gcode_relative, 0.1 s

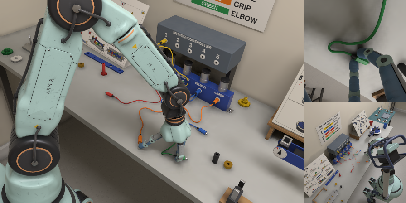R 303 -234 17, 7 -16 -99, 43 -88 17, 80, tips 0 -118 122, 12 5 149, -12 4 148. Base. Camera -253 -500 729, 63 44 -64, 62 -78 8

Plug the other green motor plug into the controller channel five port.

G91 G1 X0.0 Y0.0 Z0.0 A0.0 B0.0 C0.0 S65.2
M100 (index) -1.1 1.0 0.0
M100 (middle) 1.2 1.9 -0.1
